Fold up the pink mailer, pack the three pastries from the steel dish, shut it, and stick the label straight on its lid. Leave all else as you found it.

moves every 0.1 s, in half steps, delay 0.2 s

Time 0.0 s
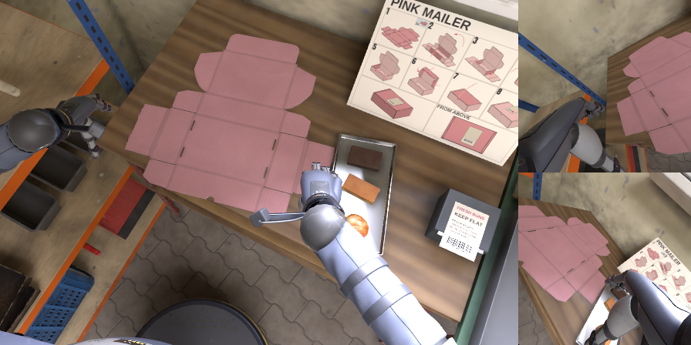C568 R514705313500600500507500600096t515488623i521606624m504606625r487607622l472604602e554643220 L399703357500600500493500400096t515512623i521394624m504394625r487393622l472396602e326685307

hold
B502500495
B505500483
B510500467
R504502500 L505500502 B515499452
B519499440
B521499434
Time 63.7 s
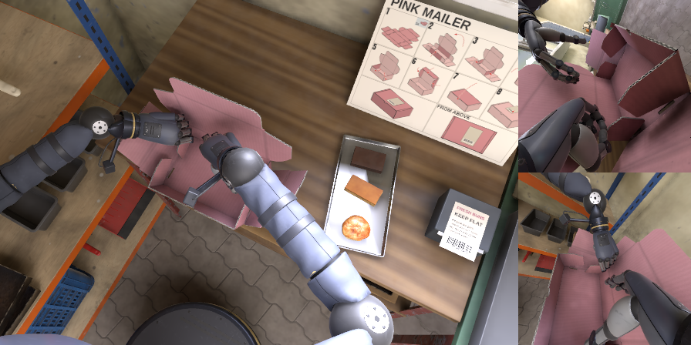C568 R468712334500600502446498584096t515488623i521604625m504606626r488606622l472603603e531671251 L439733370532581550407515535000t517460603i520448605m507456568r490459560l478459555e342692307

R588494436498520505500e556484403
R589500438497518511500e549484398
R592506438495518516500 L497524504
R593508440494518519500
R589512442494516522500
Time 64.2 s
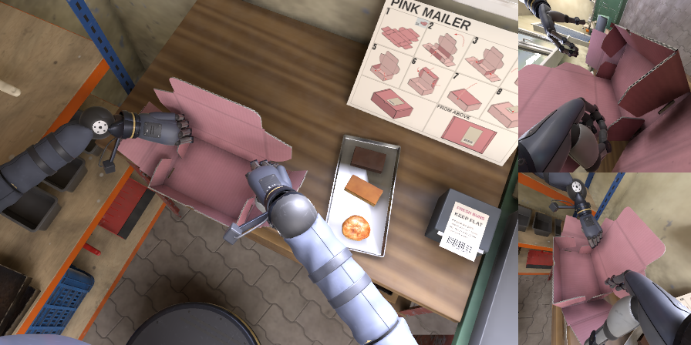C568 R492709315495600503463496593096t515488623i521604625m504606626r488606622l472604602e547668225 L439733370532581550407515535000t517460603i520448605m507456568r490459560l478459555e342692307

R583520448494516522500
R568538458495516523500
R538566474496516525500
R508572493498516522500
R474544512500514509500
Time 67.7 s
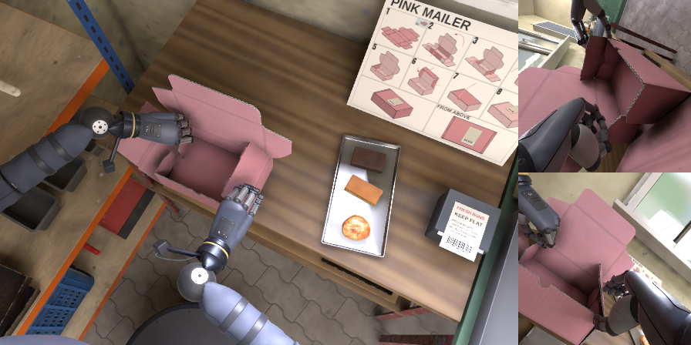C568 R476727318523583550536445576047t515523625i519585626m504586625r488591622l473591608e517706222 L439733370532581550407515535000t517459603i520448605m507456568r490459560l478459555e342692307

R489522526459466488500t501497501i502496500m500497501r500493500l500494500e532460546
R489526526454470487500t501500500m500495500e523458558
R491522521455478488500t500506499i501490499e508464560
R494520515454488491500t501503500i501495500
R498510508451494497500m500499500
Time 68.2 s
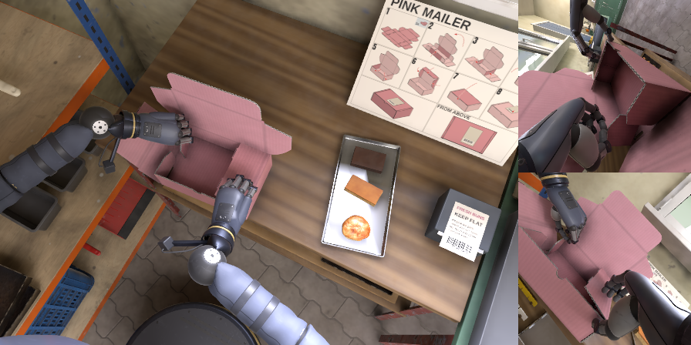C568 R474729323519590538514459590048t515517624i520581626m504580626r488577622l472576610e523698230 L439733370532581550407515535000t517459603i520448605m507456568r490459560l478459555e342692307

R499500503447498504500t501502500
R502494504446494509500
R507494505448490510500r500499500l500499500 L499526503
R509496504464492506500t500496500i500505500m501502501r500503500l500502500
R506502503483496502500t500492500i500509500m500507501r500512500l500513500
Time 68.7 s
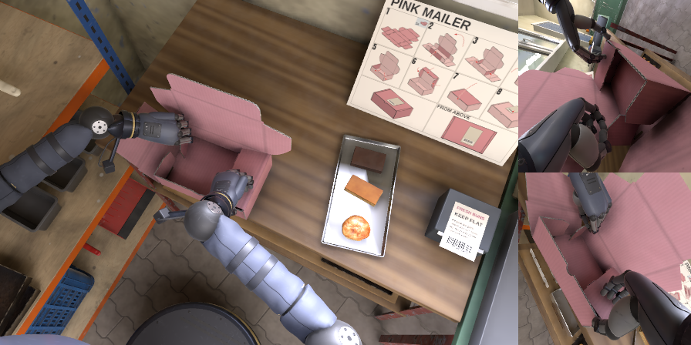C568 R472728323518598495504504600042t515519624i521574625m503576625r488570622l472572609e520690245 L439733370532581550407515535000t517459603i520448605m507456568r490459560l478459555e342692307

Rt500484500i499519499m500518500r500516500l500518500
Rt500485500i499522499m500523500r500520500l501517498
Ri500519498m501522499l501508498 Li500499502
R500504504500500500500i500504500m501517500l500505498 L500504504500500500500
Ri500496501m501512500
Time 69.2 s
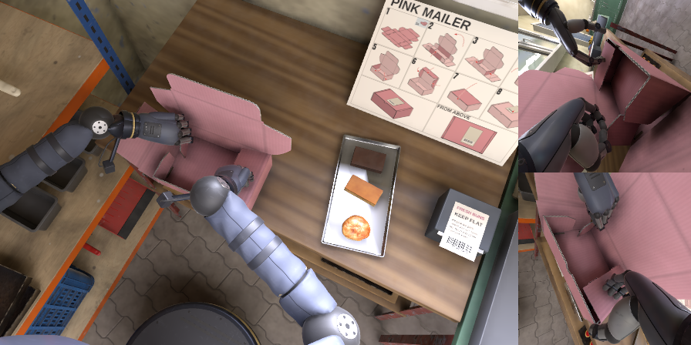C568 R473727323516597481500519598069t515505624i521592625m504587625r488586622l472590609e519687250 L439733370532581550407515535000t517459603i520448605m507456568r490459560l478459555e342692307

R504504503i500494501 Li500500501
Rm500503500
Ri500498500m499500500
Rm499498501 Lt501498499i500502500m500500501
Rm499496501 L500508504t502491494i501508495
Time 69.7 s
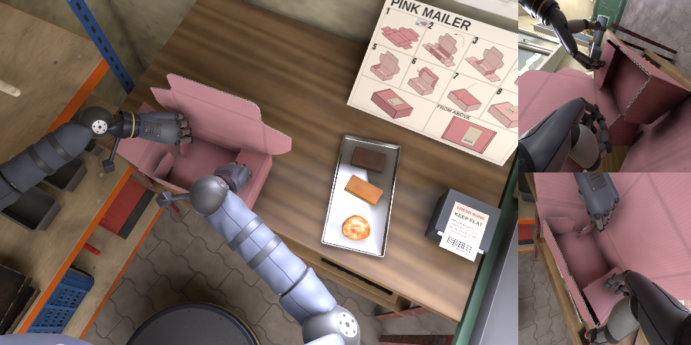C568 R472727324516597482500518598083t515500624i521595625m505602624r488594622l473594608e519687250 L439732370532581550407515535000t517461605i520448606m507456568r490459560l478459555e342692307

R507506496496500500500m500495501 L498518501498500501500t503484490i503513491m500500499r500500499l501500499
R508508493493500499500m500494501 L497526499497500504500t502489494i502509495m500500497r500499497l501499498
Rm500493501 L497526499t502488494i503510495
R504508500496502500500m500493501 L498526501t503483490i504515491m500500497r500499497l500499498
Rm500492501 Lm500500497l500499498
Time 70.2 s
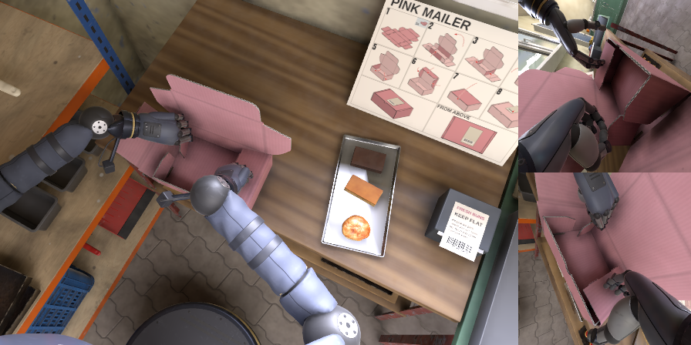C568 R473726323516597481499520598081t515500624i521593625m504600625r488594622l473594607e519687250 L439733370532581550407515535000t517460604i520449605m507456567r490458559l479459554e342692306

hold
R508508502496490502500t500506500i500494500m500494500r500496500l500495502 Lt503483490m500499498l500500499
R522510520495452503500t500513500i500487500m500488500r500489500l500489502 Lt503482490
R535510535493418504500m500488500l500492501 Li503516490
R537508539494406506500t500504500i500495500m500495500r500496499 Li504517490
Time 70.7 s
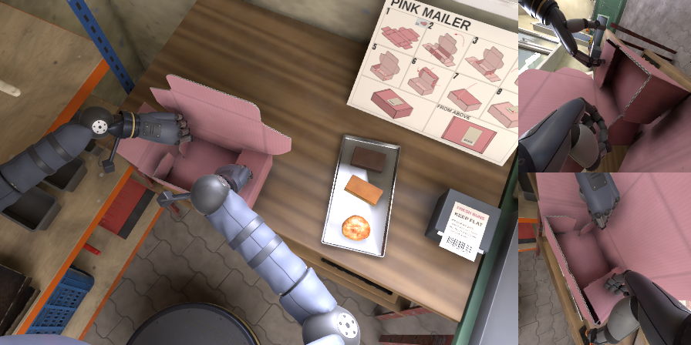C568 R473727323516597480497521598076t515502624i521592625m504593625r488593622l473593608e520687250 L439733370531581549407515535000t517459604i520449605m507456563r490457556l478458551e342692307

R535508535498406508500r500496499l500499500
R531510531506412515500t500505500i500497500m500499500r500497500
R529514528515422524500t501513499i500494500m500496500
R523520522525444534500t501519497i500490499m500494499l500499500
R516526516530466543500t500497500i500501500m500500501
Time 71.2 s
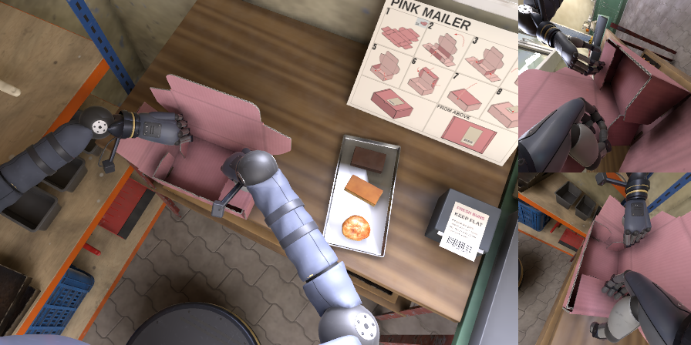C568 R480728331521598495426519564055t515511624i521581625m504582625r488582621l473584609e526679250 L439732370531581549407515535000t517459605i519449606m507455562r490457556l478458551e342692307

R508530514532480542500m500502501
R501532513533486535500t499490501i500506500
R499528507530492513500t499496501m500501500
R500524500526498497500t500499500i500501500
R502516499517500493500t500501500i500500501
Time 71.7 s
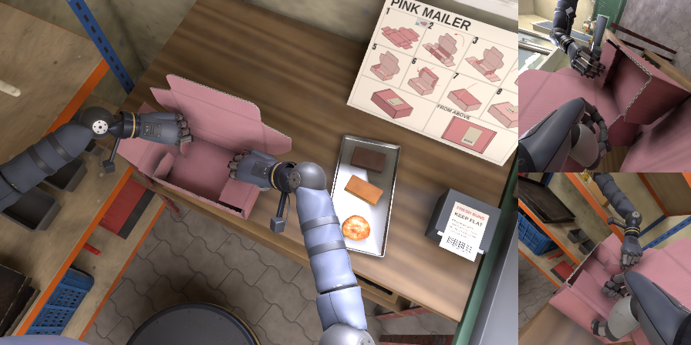C568 R481732336485596525409476535052t515514624i521581625m504580626r488581622l473583609e525689242 L439732370531581549407515535000t517459605i519449606m507455562r490457556l478458551e342692307

R503512501
Rt500501500i500498501
hold
Rt500504500i500499500m500499500r500495500l500496500
Rt500508499i500497499m500497499
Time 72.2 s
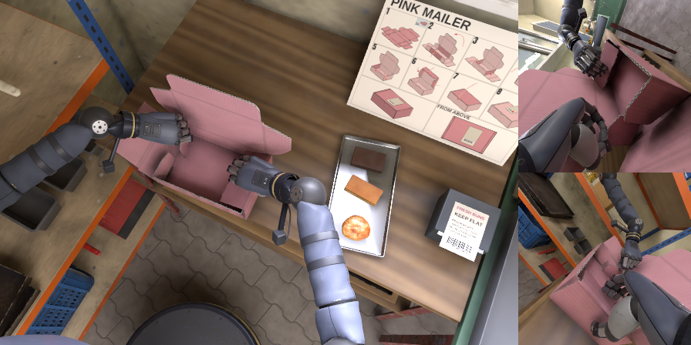C568 R481735336486592537409474531054t515512624i521583626m504580626r488581622l473583609e524692237 L439732370531581549407515535000t517459605i519449606m507455562r490457556l478458551e342692307

R505510504
R507524508491500491500i500496500r500498500l500498500
R508534510481498486500t500506500i500495500m500498500r500498500l500498500
R511540512476498481500t501505500i500494500m500497500l500498500
R510538510479498482500r500498500l500497500
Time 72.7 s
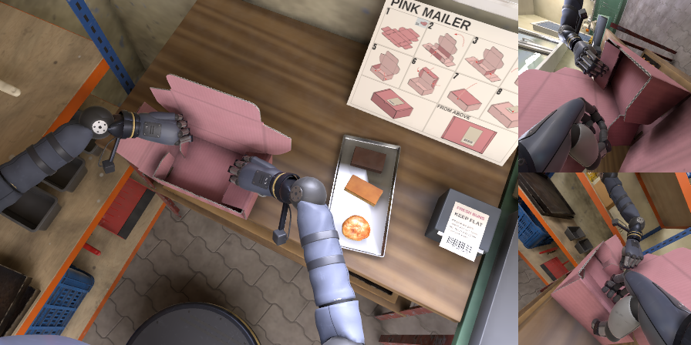C568 R482736336488593535408477531048t515517624i521582625m504578625r488576622l473578609e524692238 L439732370531581550407515535000t517459605i519449606m507455562r490457556l478458551e342692307

R509524509483500486500t500505500i500496500m500497500r500497500l500497500
R507512505487502489500i500496500m500497500r500497500l500497500
R506506503488502491500t500504499m500497500r500497500l500497500
R505506504491502491500t500504499i500495499m500496500r500497500l500497500
Rl500497500
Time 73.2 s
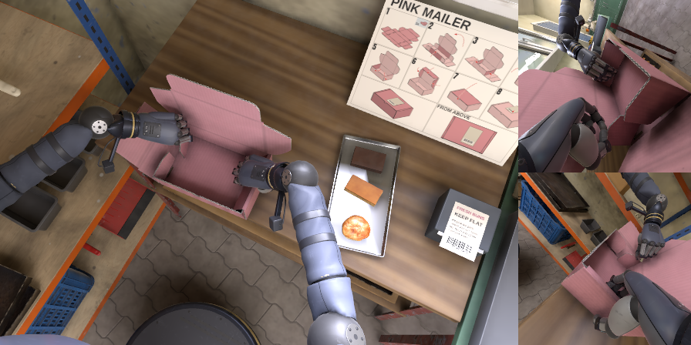C568 R484743337500598519406494533038t515523624i521577625m504575625r488573622l472575609e521688247 L439732370531581549407515535000t517459605i519449606m507455562r490457556l478458551e342692307

Rt500502500i500496500r500498500
Rt500502500i500496500m500498500
Rt500504500i500496500m500497500r500498500l500499500
Rt500505499i500495499m500496499r500498500l500498500 L502504504500500500500
Rt500506498i500494499m500496499r500498500
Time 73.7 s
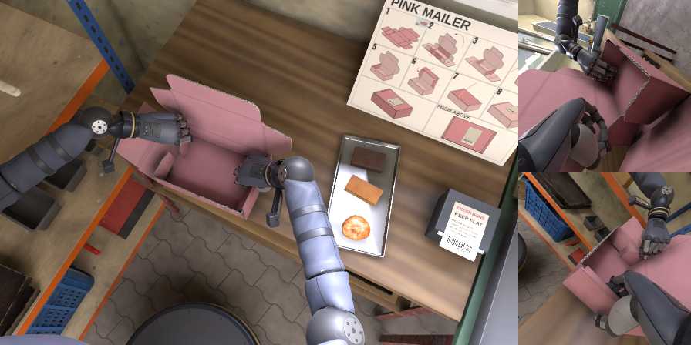C568 R484744337505599514406500534030t516527623i521574625m504572625r488569622l472571609e521686249 L439732370531581549407515535000t517459605i519449606m507455562r490457556l478458551e342692307

R499502503t501508498i500494499m500496499r500498500l500498500 Lt504482488i504517488
Rt501508498i500495499 L499506503
Rt501509498i500495499m500497500
Rr500499500l500499500 Li504516488r499499499
R496498502t500503499i500498500r500498500l500498500 L496516502t503487492i503511492m500499498r499499498l500499498
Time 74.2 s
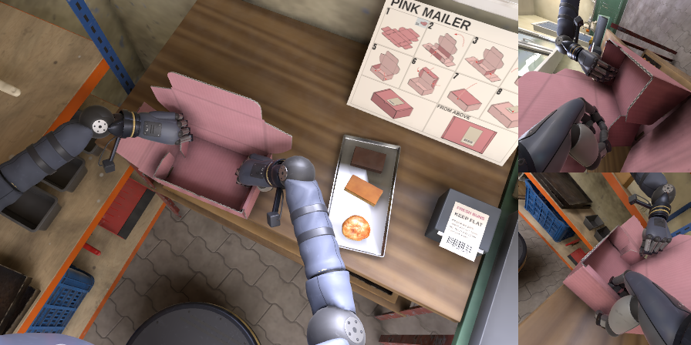C568 R485744337505599514406500534023t516531623i521569625m504568624r488566622l472568609e521686249 L439732370532581549407515535000t517459606i519450607m507455562r490457556l478458551e342691307

R495494503501500502500t499500500i500500501m500499500 L493528499499500503500t502492495i502507495m500499497r500499498
Rt499498501i500501501 L493530499t501498498i501502498r500499498
R496500502t499499501i500501500m500500501 Lt501499499i501502500m500500501r500499500l500500501
Rr500499500l500499500 Lt503492495i502508495m500501504r500501503l501501503
Ri500499500m500499500l500498500 Lt505486491i503513491
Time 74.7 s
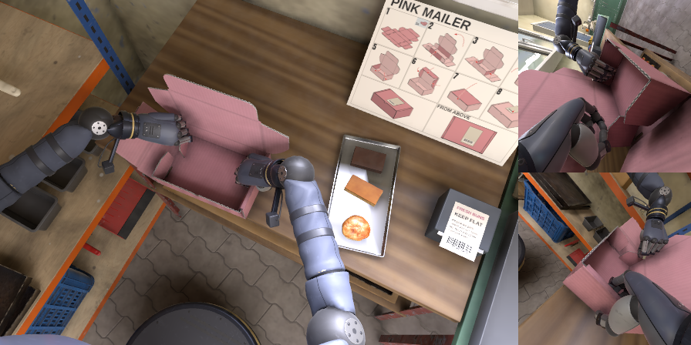C568 R484743337504599515406499534023t515529623i521569625m504567625r488564622l472566610e521686249 L438733369531581550407514535000t516459605i519449606m507454560r490456554l478457549e342692306

Rt500501500 Lt505484490i503515490r500501501
Rm500499500r500499500 Li504516490
Lt506484491i504517490l500500499
R501502502 Lt506483491m500500499
Rt501500500i500501500 Li504517489r500499499
R501504502500500500500 Lt506483490
hold
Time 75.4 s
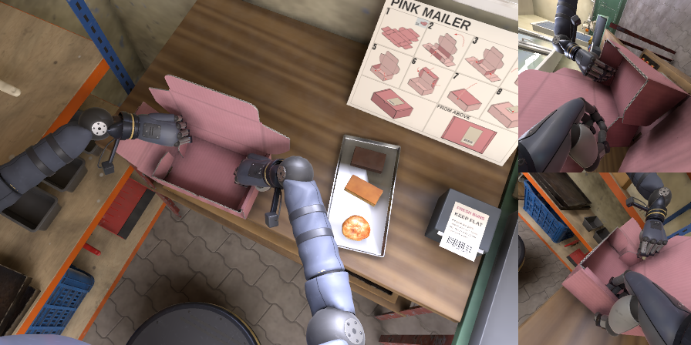C568 R484743337504599515406499534026t515527624i521569625m504567626r488564622l472564610e521686249 L438733369531581550407514535000t514459604i520449606m507455563r490457556l478458551e342692306

Rt499500500 Lt506482489i504518488
R502502504498500501500t500503499i500498499m500498499r500498499
R504502503497500506500t500508498i500495499m500497499
R505504502498498513500t501514496i500493498m500496498r500497499
R507504501500498516500t501517495i499491498m500494498
R507502501502498517500t502518494i499491498m500494498r500497499
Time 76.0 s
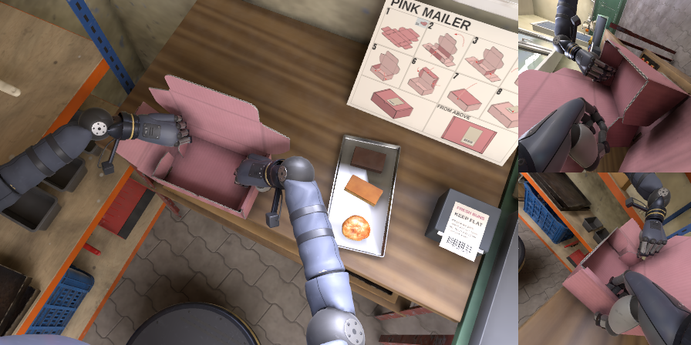C568 R484743337502599514406497534024t515529624i521568625m504566625r488563622l472564610e521687249 L438733369531581550407514535000t514459605i520450606m507455563r490457556l478458551e341692306

R507502501505498518500t502519493i499491497m500495498r500497499
R508502502507498517500t502517494r500496499 Lt506482489
R508502502507498517500t502518493i500489497m501494498
R507502501505498518500t503520491i500487496m501493497
R505502502504498516500t503520491i500487496
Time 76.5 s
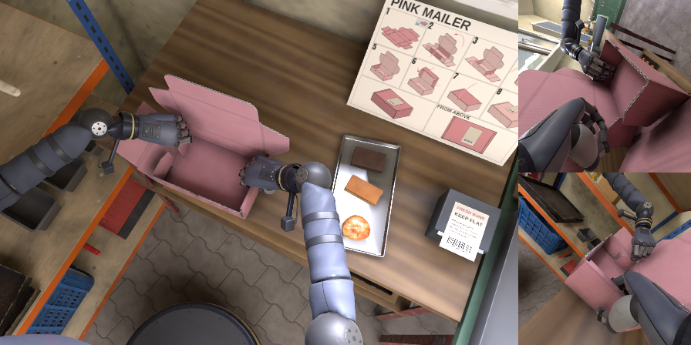C568 R485743336487598517407482531012t515537622i520564624m504563624r487562621l472564610e520689247 L438733369531581550407514535000t514459605i520450606m507455562r490457556l478458551e341692306

R502502504503500510500t502519492i500488496m500493498r501494498
R497500504499500498500t501512496i500491497m500494499r501495498l500497500
R497500504498500492500t502516494i500490497r501495498
Rt502520491i499489496m500495498
R500502504t502522490i499488496m500494498
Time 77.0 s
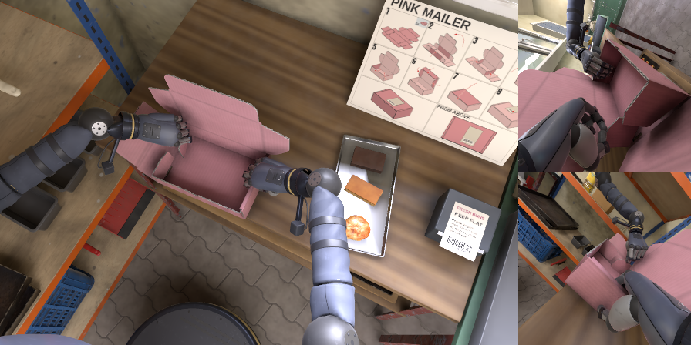C568 R486743336478595520408473530004t516540621i521560623m504559623r488558621l472564610e519691246 L438733369531581550407514535000t514459605i520450606m507455562r490457556l478458551e341692306

Rt502523489i499486495m500492497l500499500
Rt502523490l500498500
R506502499i500486495m500492497l500497500 L496510500
R526502488498502501500t503524489 L491476487496500502500
R546502475i499485494r500495498l501497499 L488444477489500504500
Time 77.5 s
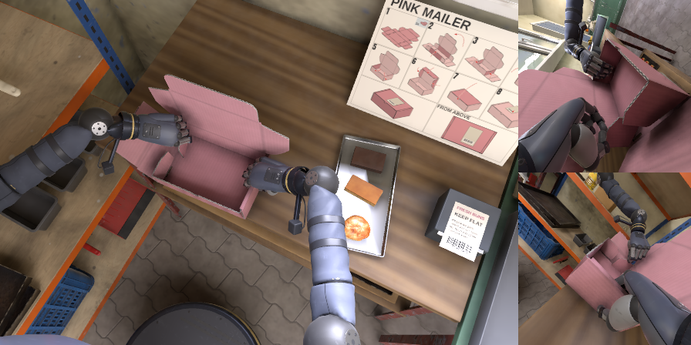C568 R486743336480596520408475530004t516540622i521559624m504558624r488558621l472560610e519690246 L438733369531581550407514535000t514459605i520450607m507455562r490457556l478458551e341692306

R551500468500502500500t502522490i499486494 L485426476480498509500t505486492i503511492
R550500466501502502500t500514494i499489496m500495498r500498499 L484432479467498514500i503511491m500500501r500501501l501500501
R549500469501504502500e527496467 L482442485455496518500t505485491i503512491
R539502476t500516494r500498500e524494473 L481448490448496522500m499500502
R521500488t501520492i500487495m501494498 L481450490444496524500
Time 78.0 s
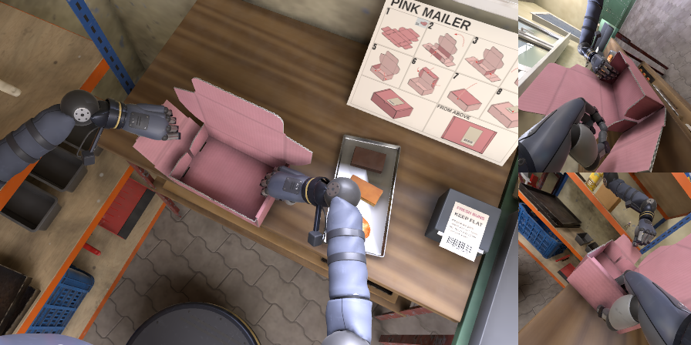C568 R498743329480596520409475532004t516540622i521560624m504558624r488557620l473557609e525691239 L434719363523592533406513531000t514459606i519451607m507455563r490457556l478458551e337685310

R504500495t501523490i500485494m501493497r500497499 L485458490453496519500l500501501
Rt502524489i500484494r501496498 L492476493474498510500t505488493i502510493m500500498r499499498l500500499
Rt502525488i499483493m500491496l500499500 Lt504492495i501506495l500499498
Lt504496498i501502498m500499497r500499498l500499498
Lt502500499i499499499l500499499
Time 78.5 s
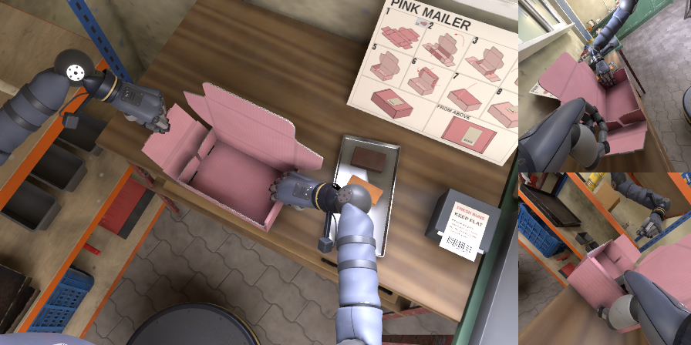C568 R502743326481596520409475532003t516540622i522560624m504558624r488556620l473557609e528690236 L429709359508600498403509524000t515459606i520451607m506455563r490457556l478458551e344677319

Li499499500m500500502r500500502l501501502
Lm500501504r500501503l501502503
L501500497m500502505r500502504l501502503
L500498496m500501504l501501502
Rt501525488r500497499l501498500 Lr500501502l500500502
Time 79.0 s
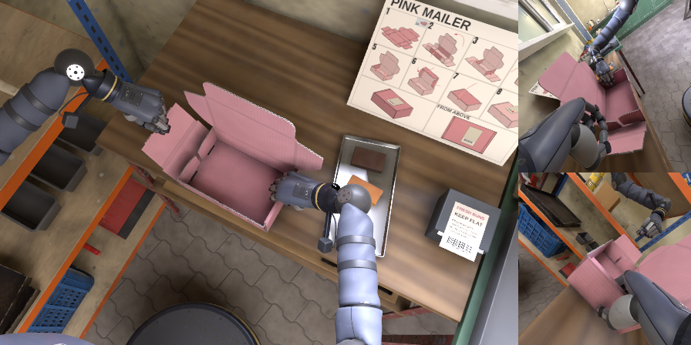C568 R502743326481596520409475532003t516540622i521559624m503557624r488556620l472557609e528690236 L429709359508600498403508524000t516460605i520449607m506455563r490457557l478459552e344677319

hold
Lm500500501r500500501l500500501
hold
Lt501499501i500500501m500500501
Lt501508510i498489512m500502511r500501502l501501501
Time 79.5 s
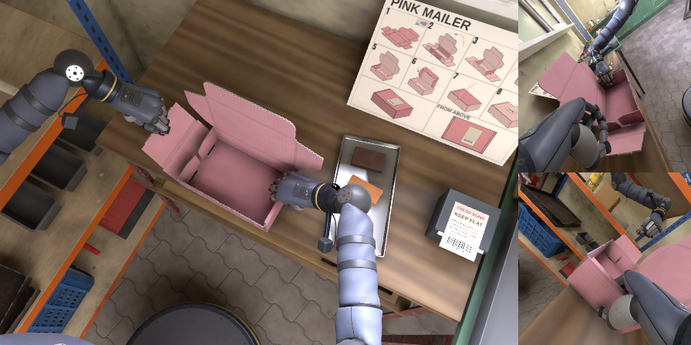C568 R502743326481596520409475532003t516540622i521559624m503557624r488556620l473556609e528690236 L429709359508600498403509524000t516460605i521449607m506456568r490459560l478460555e344677319

Lt499525518i498467519m499492535r499502527l503506511
Lt499542517i500452515m498464553r497479555l501496539
Lt499543507i502459503m498443543r497445557l496464552
Lr498439533l492433534
Rt500525488i499483493m501492497 Lt499513497i501493497l493440508
Lm500487500r501484499l496469494
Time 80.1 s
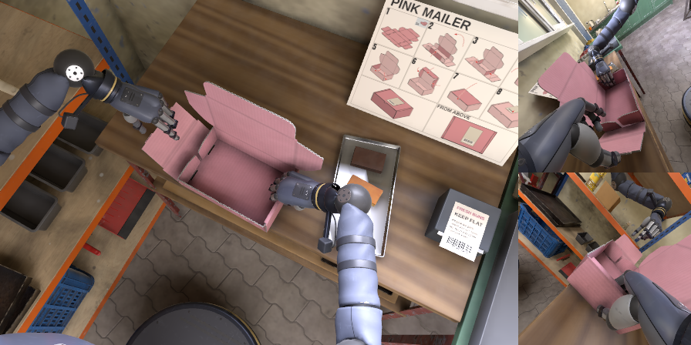C568 R502743326481596520409475532003t516540622i521559624m503557624r488556620l473556609e528690236 L429709359508600498403508524071t516500626i520401626m504426622r488441615l479457595e344677319

Lm500491500r500490499l499490496
B502500500
Lr500495499 B512500500
Ll500499499 B527500500
B538500500
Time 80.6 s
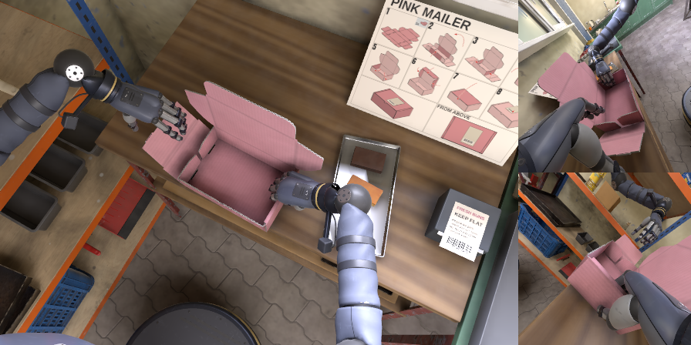C568 R502743326481596520409475532003t516540622i519559624m504557625r488556620l473556609e528690236 L429709359508600498403509524096t515512623i521398625m504394625r488395622l472397603e344677319

B538500500
B529500500
R499500494t500524489i501482493r500498500l500498499 B514500500
hold
hold
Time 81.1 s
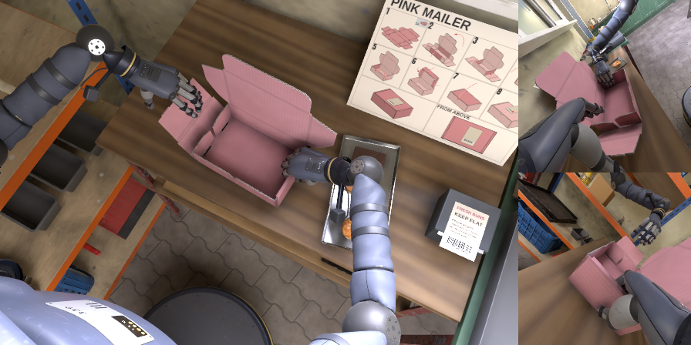C568 R510743343480596520409474532003t516540622i519560624m504557625r488556620l473556609e536690251 L438710375508600497403508524096t515512623i521398625m504394625r488393622l473399604e352677334

hold
hold
hold
hold
hold
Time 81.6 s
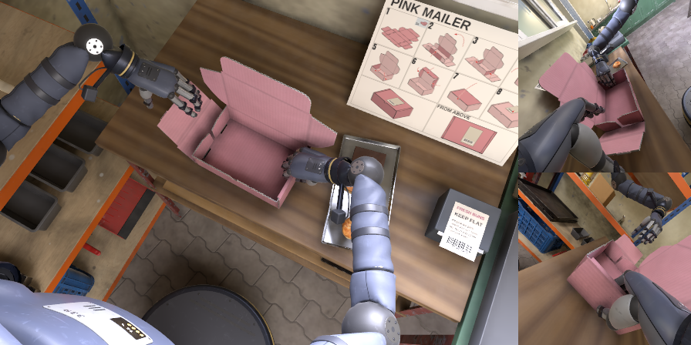C568 R509743341481596520409475532003t516540623i521559625m504557625r488556621l472555609e536690251 L437708374508600498403509524096t515513623i521398625m504394625r488393622l473399604e352677334

hold
hold
R501500502
R501500502499500498500t497519492i499486495m500495498 L512504489500494500500t500487502i500504500m500507500r500507500l500507503
R498500501497502490500t496512496i499490497m500497499r500499500l501499500 L546510459500478500500t500482502i500510500m500512500r500512500l500511505
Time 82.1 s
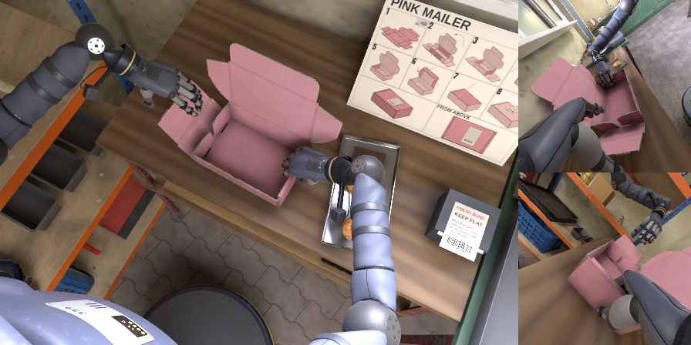C568 R510743342481596520409475532003t516540623i521559625m504557625r488556621l473555609e536690251 L437709374508600498403509524096t515512623i521398625m504394625r488393622l473399604e352677334

R496500500493502483500t497508497i500493497m500498499 L574516435501464497500t500484501m500512500r500512500l500512504
R497500499492502481500t498505498i500495498m500499500r500501501l501500500 L586518423503458496500t500488500i501505498m500512500r500512500
R498500501494502485500t498503499i500497499l500501500 L587518422501458497500t500495500i501507499m500512500r500512500l499504500
R500500500498502492500r500499500 L588516424500458496500t500495500i501500500m500501500r500506500l499497499
L588518424500458496500t501490500i500503501m501500500r500504500l499497499
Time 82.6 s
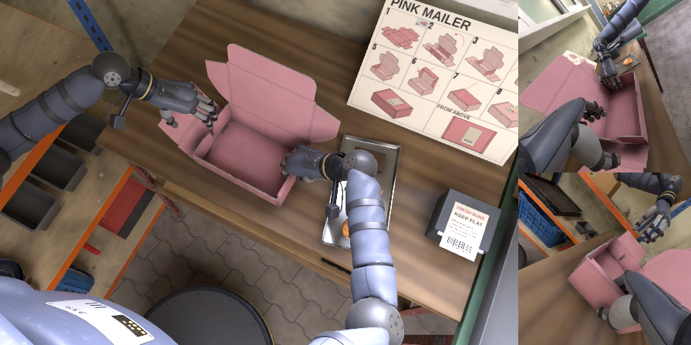C568 R509743342491598516407486534005t515538623i521559625m504557625r488556621l473555609e537688252 L451712362509600500400509501071t515494624i521409626m504408625r488407622l474414610e353682331

Ri500496499 L591518425501458497500t500498500i500505500m500504500r500502500l499497498
L591518425501458497500t500499500i499503500m500504500l499499499
Rt499504499 L592518427503460496500t500504500i500499500m500501500l499496499
Rt499503499i500497499 L591520432503464496500t500502500i500502500m500502500r500501500l500501499
L589524438502472499500l499497499
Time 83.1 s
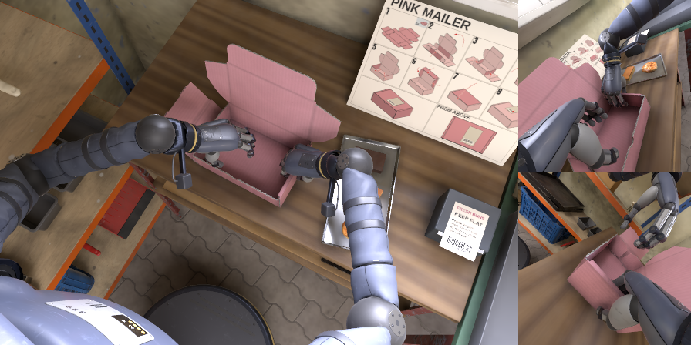C568 R509743342495599515407490535006t515537624i521559625m504557625r488556622l473556609e538687252 L475717342511599504408512463057t515487624i521415626m504415626r488416622l473417611e371696326

L576524451502482499500l499497499
L545516473l499496498
L516508491500498500500
hold
Lm500498500
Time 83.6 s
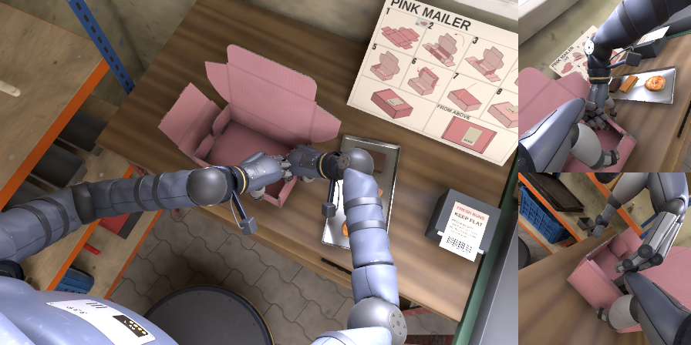C568 R510743342495599515407490535006t515537624i521559625m504557625r488556622l473556609e538687252 L496722328512599508418514444056t515489624i521417626m504418625r488416622l473418611e394705315

Rt499504499 Lm500497500
Rt499505499
Rt499504499 L497510504499504503500m501496500
L492524511499510503500
Rt499503499 L488538516499514503500
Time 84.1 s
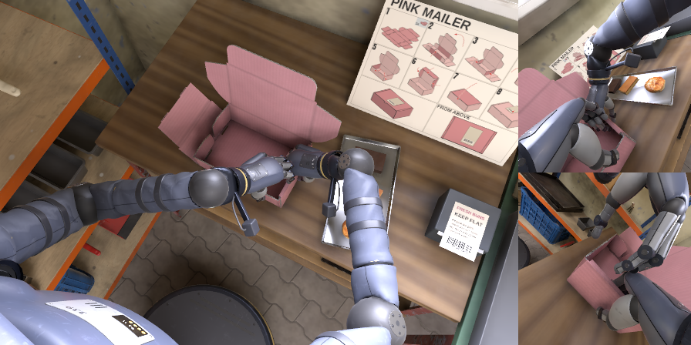C568 R510743342494599515407489535006t515537624i521559625m504557625r488555622l473556609e538687252 L496722327512599508419515444056t515489624i521417626m504419625r488416622l474419611e394705314

L489546513m500495501
L490550510
Rt501504499i500498500 L488552511
L492538514m498491502
L489538513m498490502r500498500
